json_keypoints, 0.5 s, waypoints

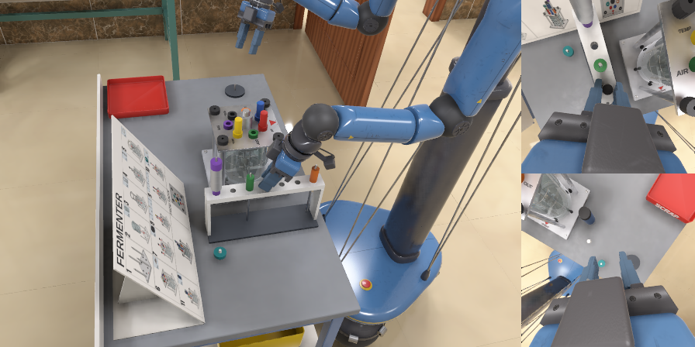R 474 -302 228, 33 27 -90, 64 -77 0, 40. L 531 186 165, 38 -19 -91, -45 -89 0, 24. Base. Camera 778 896 959, -21 -66 -72, -97 24 7
{"right": {"points": [435.2, -334.8, 336.6, 455.2, -278.9, 228.0, 493.7, -325.2, 228.0]}, "left": {"points": [485.0, 208.4, 274.3, 520.7, 166.5, 165.4, 540.4, 205.8, 165.6]}, "base": [0.0, 0.0, 0.000]}

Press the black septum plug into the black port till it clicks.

{"right": {"points": [435.1, -334.8, 336.6, 455.1, -278.9, 228.0, 493.7, -325.2, 228.0]}, "left": {"points": [485.4, 207.4, 294.5, 526.4, 176.2, 185.7, 535.4, 194.0, 185.8]}, "base": [0.0, 0.1, 0.000]}
